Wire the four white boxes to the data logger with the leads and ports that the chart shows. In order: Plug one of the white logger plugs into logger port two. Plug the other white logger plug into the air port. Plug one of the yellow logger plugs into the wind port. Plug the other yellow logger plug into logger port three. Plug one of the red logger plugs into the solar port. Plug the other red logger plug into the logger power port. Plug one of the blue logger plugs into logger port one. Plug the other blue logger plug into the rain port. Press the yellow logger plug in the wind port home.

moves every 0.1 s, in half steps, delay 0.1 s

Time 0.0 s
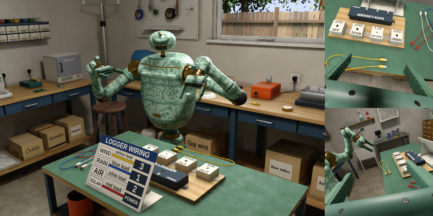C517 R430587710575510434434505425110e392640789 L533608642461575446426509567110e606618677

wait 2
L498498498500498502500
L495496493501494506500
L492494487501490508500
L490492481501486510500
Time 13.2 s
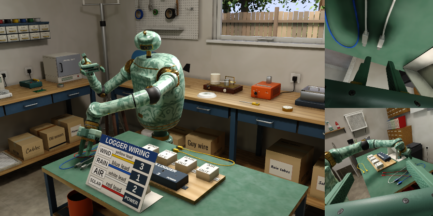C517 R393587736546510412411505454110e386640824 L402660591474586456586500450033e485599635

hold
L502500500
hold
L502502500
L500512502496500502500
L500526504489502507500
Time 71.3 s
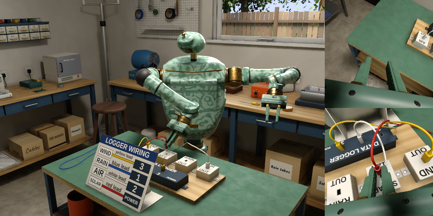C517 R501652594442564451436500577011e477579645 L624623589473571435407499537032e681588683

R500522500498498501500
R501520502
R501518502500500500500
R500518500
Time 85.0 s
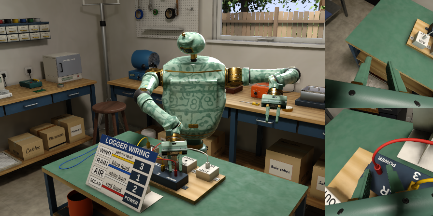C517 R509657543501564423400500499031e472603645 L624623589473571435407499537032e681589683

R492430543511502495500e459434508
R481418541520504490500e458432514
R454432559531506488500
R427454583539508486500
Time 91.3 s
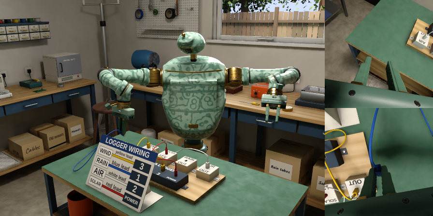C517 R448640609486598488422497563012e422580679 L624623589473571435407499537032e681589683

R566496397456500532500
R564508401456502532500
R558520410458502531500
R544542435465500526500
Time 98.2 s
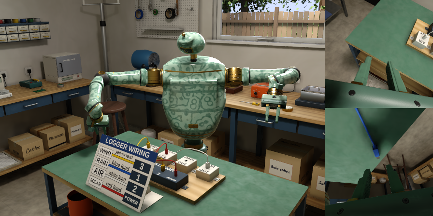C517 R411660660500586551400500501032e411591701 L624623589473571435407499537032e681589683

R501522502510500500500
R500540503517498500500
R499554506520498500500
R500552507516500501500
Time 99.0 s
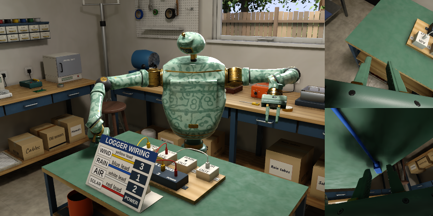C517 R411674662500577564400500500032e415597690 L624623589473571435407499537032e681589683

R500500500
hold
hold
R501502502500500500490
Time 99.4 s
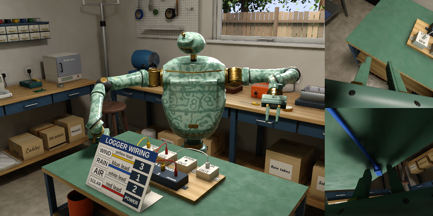C517 R411675662500576564400500500032e415597689 L624623589473571435407499537032e681589683

R501504502500500500489
hold
R500500500500500500479
R500500500
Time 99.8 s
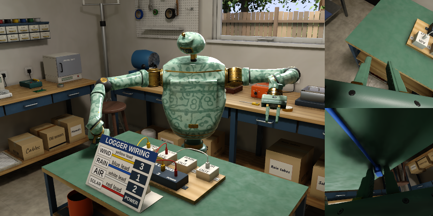C517 R411676662500576564400500500021e415597689 L624623589473571435407499537032e681589683

hold
hold
R501498502
R500490500
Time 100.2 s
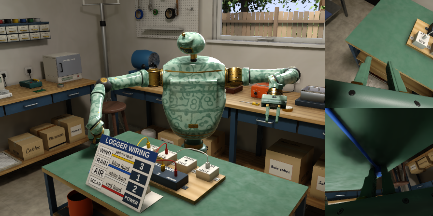C517 R411676662500576565400500500012e415598689 L624623589473571435407499537032e681589683

R502480499498500501500
R513460491495502504500
R530442480490504507500
R555434460481506514500
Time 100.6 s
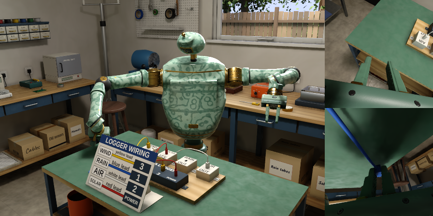C517 R412671661499578563400499501012e414595691 L624623589473571435407499537032e681589683

R576434444474508519500
R585434437471508521500
R587434436468508521500
R589438435467510519500
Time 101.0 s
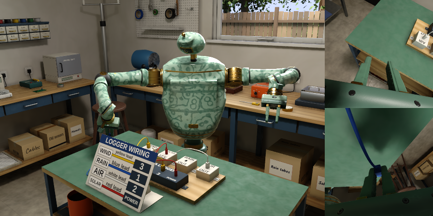C517 R427657650491587548401486507012e414589691 L624623589473571435407499537032e681589683

R589440432467510519500
R592448430467510519500
R596454427466510518500
R599464425463512514500
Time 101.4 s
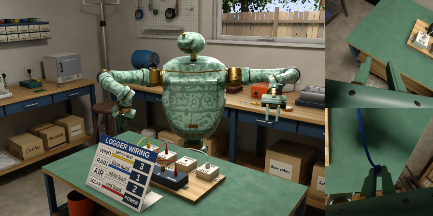C517 R446644635479594527405474519012e420584681 L624623589473571435407499537032e681589683

R602472425462512513500
R602482425461510511500
R602488423461510511500
R604494421460510510500
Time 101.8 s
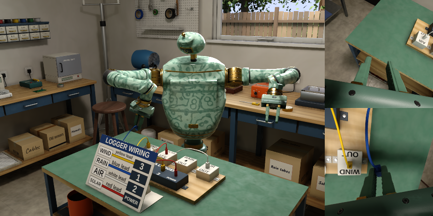C517 R468638618470595503411471535012e432582667 L624623589473571435407499537032e681589683

R605498420459510508500
R606498422459510508500e596498445
R605498423459510508500e606484452
R603500424459508508500e615478460
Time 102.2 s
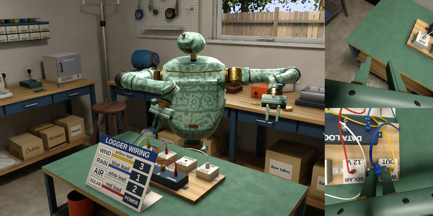C517 R490637601462590478416477550012e451582653 L624623589474571435407499537032e681589683

R602502425462508508500e620480471
R596508427460508507500e628488478
R589518432460508507500e625504488
R568540447465506506500e602522494
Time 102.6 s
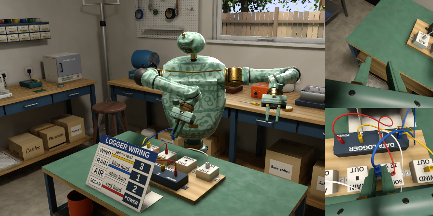C517 R512637584454578457422487561012e477578645 L624623589473571435407499537032e681588683

R544556465471504504500
R522550479478502501500
R507534490
R500518497496500501500
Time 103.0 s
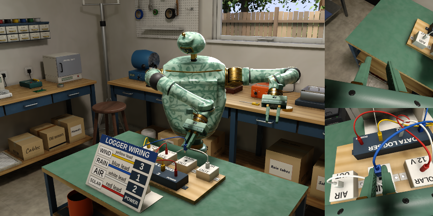C517 R523647576450566444424498565012e494585644 L624623589473571435407499537032e681589683

hold
hold
hold
hold
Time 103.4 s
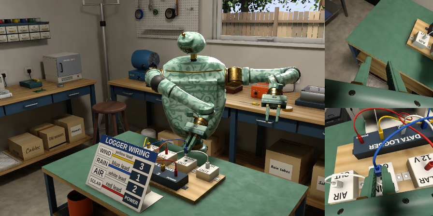C517 R523649575450564442424500565012e495587644 L624623589473571435407499537032e681589683

hold
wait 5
R498504501
R500512500
R500520500
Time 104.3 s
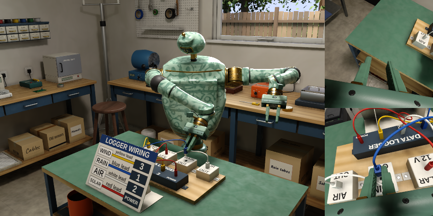C517 R523650575450564442424499565012e495587644 L624623589473571435407499537032e681589683

R500524500
R500524500
R501522502
R500520503
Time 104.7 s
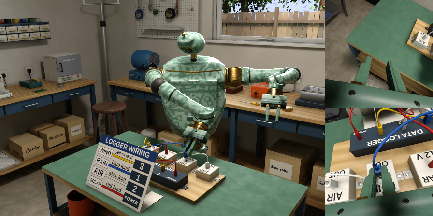C517 R523655575450564442424499565012e496590644 L624623589473571435407499537032e681589683

R500518503
R500520500
R500522500
R498522501
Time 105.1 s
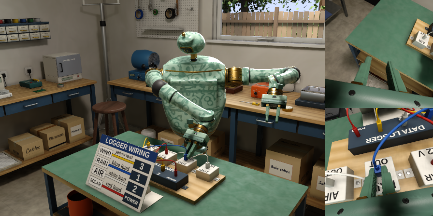C517 R523658575449563442424500566012e497593644 L624622589473571435407499537032e681589683

R498524501
hold
hold
R500510500
R500506500
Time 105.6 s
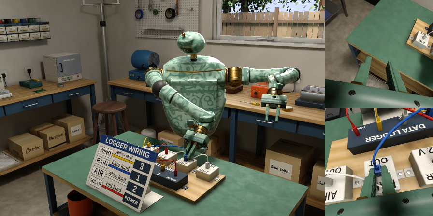C517 R523659575449563441424500565012e497594644 L624623589473571435407499537032e681589683

R498504501
hold
hold
hold
R500500500
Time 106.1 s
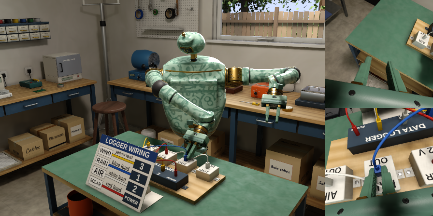C517 R523659575449564442424500565012e496594644 L624623589473571435407499537032e681589683

R500498500
R500496500
R500496500499500498520
hold
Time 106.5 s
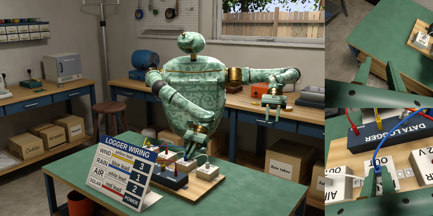C517 R523659575450564442424499565013e496593644 L624623589473571435407499537032e681589683

hold
hold
R500498503
R503492508
R511484515
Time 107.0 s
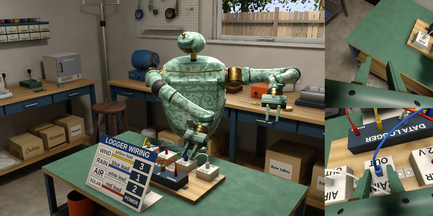C517 R523658575450564442424500565032e496593644 L624623589473571435407499537032e681589683

R522466526
R529444536
R529412536
R524388529
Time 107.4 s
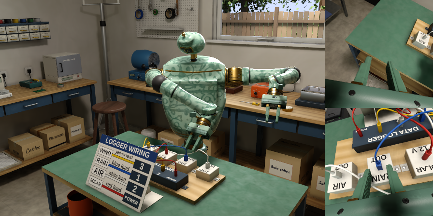C517 R528649581450564442424500565032e497587644 L624623589473571435407499537032e681589683

R518382524501500502500
R514392519
R509420513
R506448508
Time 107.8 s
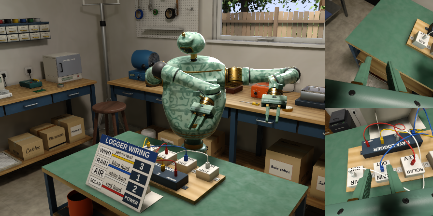C517 R532625586450564442424500565032e498570648 L624623589473571435407499537032e681589683

R502474503
R501492502
hold
hold
R486502505502492499500
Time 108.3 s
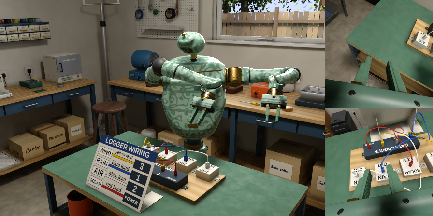C517 R533621586450564442424500565032e498566649 L624623589473571435407499537032e681589683

R469506512502480499500
R442512523502464499500
R420518534503448498500
R405522543503436498500
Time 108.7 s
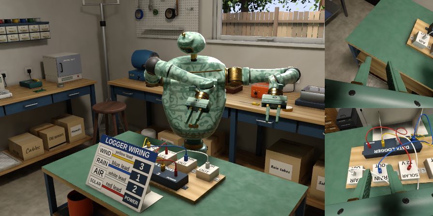C517 R527623589459565436415499553032e485564649 L624623589473571435407499537032e681589683

R400524549503430498500
R399526552506428498500
R399528555506428498500
R400530556505428496500
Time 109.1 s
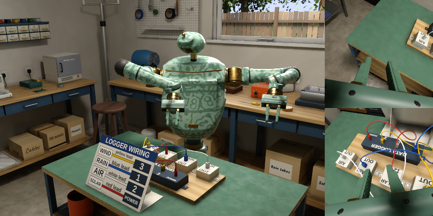C517 R506628599495567426400499506032e443568661 L624623589473571435407499537032e681589683

R404530555503430498500e369556656
R420530546500438497500
R436528537500448497500
R442534530500454497500
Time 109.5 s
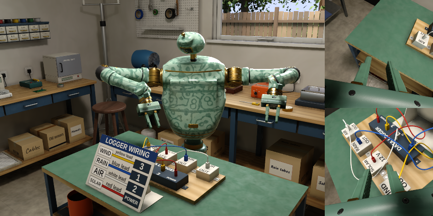C517 R486635611532569435410500456032e415581692 L624622589473571435407499537032e681589683

R453550524496456495500e479542555
R464562519492460493500e488546534
R478554511492470496500
R491536504493482498500
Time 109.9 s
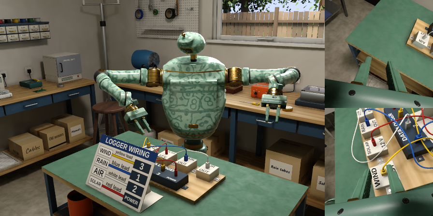C517 R476645617553567447429501430032e410589705 L624623589473571435407499537032e681589683

R498518504
hold
hold
R500498500
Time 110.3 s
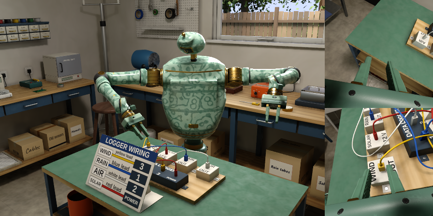C517 R475650617558564450435500424032e410592705 L624623589473571435407499537032e681589683

hold
R502504499
R505512496
R507524492
R510532490500498500494
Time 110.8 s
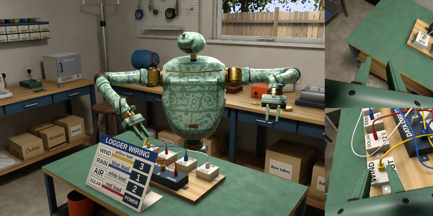C517 R476651617558565450435500424032e410592704 L624623589473571435407499537032e681589683

R512530489
R512524489
R510516493
R506508495
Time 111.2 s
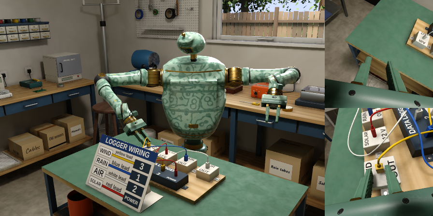C517 R478658614558565451435500424026e412593698 L624623589473571435407499537032e681589683

hold
R500500500500500500497
R500498500500500500497
hold
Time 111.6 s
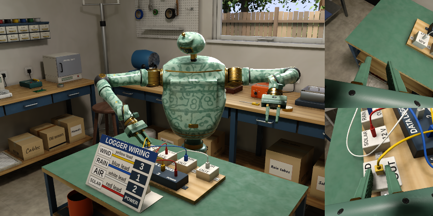C517 R479659614558565451435500424023e412594697 L624623589473571435407499537032e681589683

hold
R501500502500500500477
hold
hold
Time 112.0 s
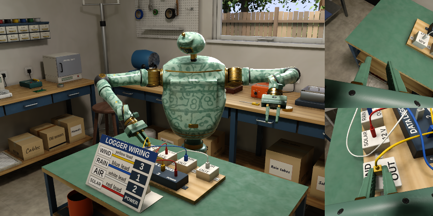C517 R479659614558565451435500424015e412593697 L624623589473571435407499537032e681589683

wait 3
R498508501
R498514501
R498520501
R501524502
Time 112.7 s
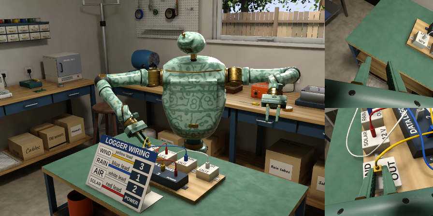C517 R479659614559564450435499424015e412594697 L624622589473571435407499537032e681589683

hold
hold
R500516503
R500510503
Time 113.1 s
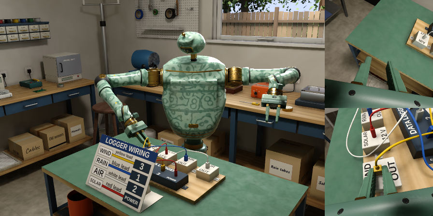C517 R479659614559563449435499424015e412595697 L624623589473571435407499537032e681589683

R500508503
hold
hold
hold
R500502503
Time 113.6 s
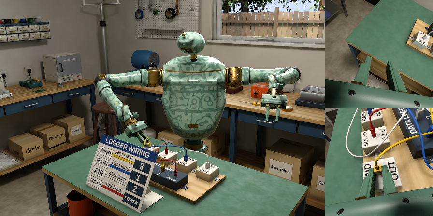C517 R479659613558564450435499424015e412594697 L624623589473571435407499537032e681589683

R500498503
R500496503
R500496503500500500517
hold
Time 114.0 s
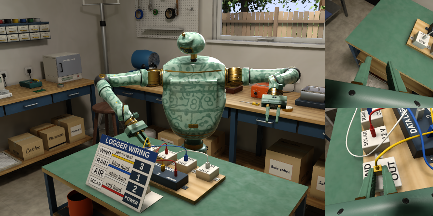C517 R479659613558564450435500424015e412594697 L624623589473571435407499537032e681589683

hold
hold
hold
R494492505
R487484512
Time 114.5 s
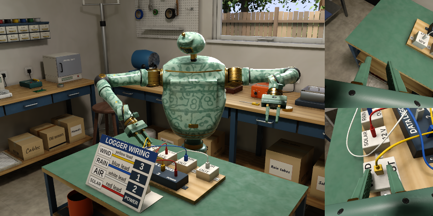C517 R479659614558564450435500424032e412594697 L624623589473571435407499537032e681589683

R475466523
R462448533
R456422538
R454400539
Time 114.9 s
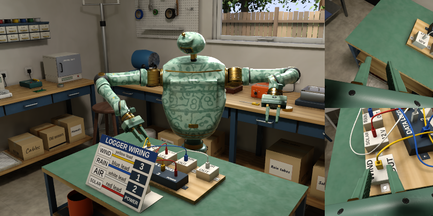C517 R473652618558564450435500424032e409593707 L624623589473571435407499537032e681589683

R456396538
R460404534
R472428526
R483456515
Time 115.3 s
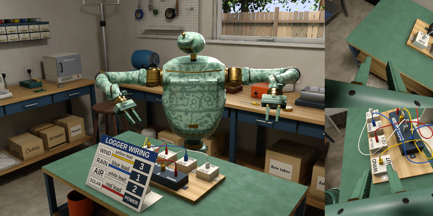C517 R464631626558564450435500424032e408595722 L624623589473571435407499537032e681589683

R492478506
hold
hold
hold
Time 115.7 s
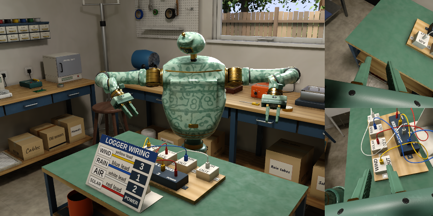C517 R461625628558564450435500424032e408595725 L624623589473571435407499537032e681589683

hold
hold
hold
hold
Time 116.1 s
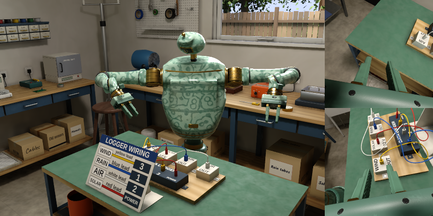C517 R462625628558564450435500424032e408595725 L624623589473571435407499537032e681589683

hold
hold
hold
hold
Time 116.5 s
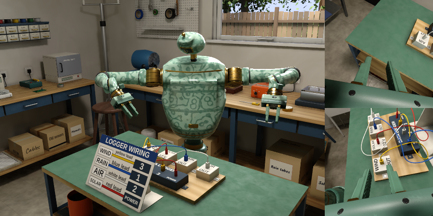C517 R462625628558564450435500424032e408595725 L624623589473571435407499537032e681589683

done
